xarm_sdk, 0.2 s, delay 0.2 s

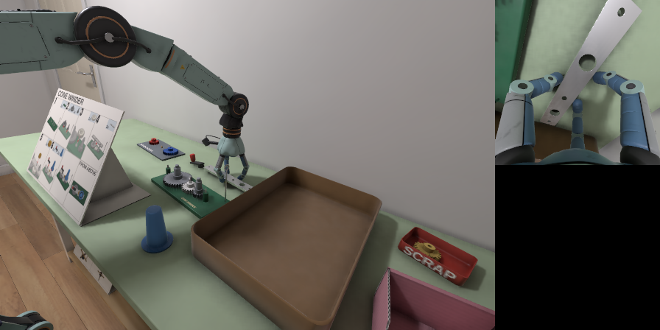R 606 -285 24, 0 0 -100, 97 -24 0, 54, tips 0 -34 147, 31 18 147, -30 18 147. Base. Camera 3 -645 403, 81 40 -43, 47 -88 8
arm.set_servo_cartesian([606.0, -284.7, 23.5, -179.9, 0.0, 76.3])
arm.set_gripper_position(320)
arm.move_thumb(0.0, -34.1, 146.8)
arm.move_index(30.5, 17.7, 146.8)
arm.move_middle(-30.1, 17.6, 147.2)
base.move(0.0, 0.0, 0.0)

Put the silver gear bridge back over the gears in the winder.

arm.set_gripper_position(169)
arm.move_thumb(0.0, -24.8, 144.6)
arm.move_index(21.3, 11.9, 144.3)
arm.move_middle(-20.4, 10.6, 143.8)
base.move(0.0, -0.2, 0.0)
